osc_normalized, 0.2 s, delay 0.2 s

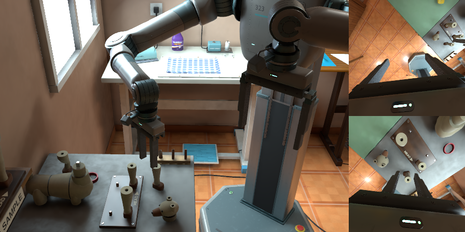R 580 -180 158, 1 0 -100, -19 -98 0, 52. L 596 232 458, 0 0 -100, 0 -100 0, 128. Base. Camera 1258 498 920, -66 -54 -52, -64 77 0

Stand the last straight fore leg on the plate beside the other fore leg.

[-0.028, -0.003, -0.037, 0.003, 0.009, 0.009, 0.19, 0.000, 0.000, 0.000, 0.000, 0.000, 0.000, -1.00, 0.000, 0.000, 0.000]
